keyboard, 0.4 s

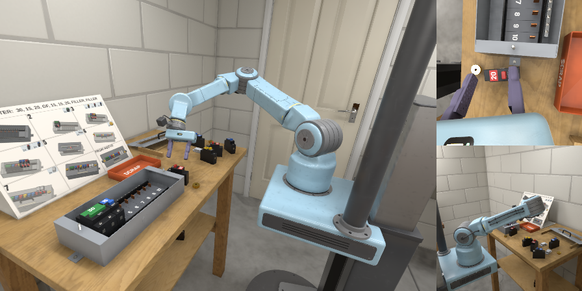R -149 315 683, -9 79 -61, -99 0 15, 50. Camera 1325, 2 37 93, 100 -6 0

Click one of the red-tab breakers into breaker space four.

> d3 f27 w3 e4
